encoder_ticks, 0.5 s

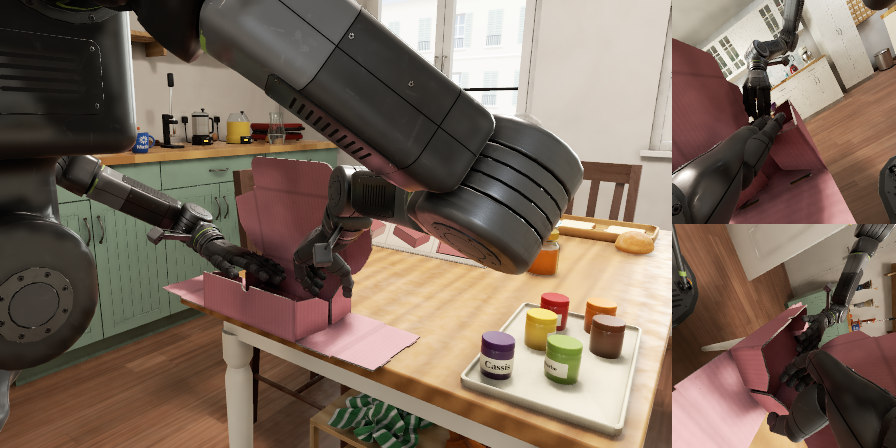R joints 41 43 -69 105 57 -42 -53, 427 -87 65, 50 0 -87, -13 99 -8, 44, tips 15 17 124, 21 76 125, 4 76 125, -13 77 121, -27 79 109. L joints 42 36 -74 62 139 -58 -103, 401 110 0, -12 -47 -88, -4 88 -47, 28, tips 57 -104 74, 27 -143 96, 5 -150 106, -17 -142 101, -40 -123 85. Torso joints 351. Base. Camera -186 -553 353, 78 58 -22, 60 -80 1
2511,2534,1260,3240,2693,1572,1443,44,15,17,124,21,76,125,4,76,125,-13,77,121,-27,79,109,2528,2457,1203,2755,3626,1384,875,28,57,-104,74,27,-143,96,5,-150,106,-17,-142,101,-40,-123,85,351,0,0,2048

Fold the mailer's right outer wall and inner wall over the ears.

2409,2621,1357,3404,2534,1589,1679,44,16,17,124,21,76,125,4,76,125,-13,77,121,-27,78,109,2526,2453,1202,2749,3624,1384,872,28,55,-104,75,27,-144,96,4,-153,102,-18,-144,98,-40,-123,85,351,0,0,2048
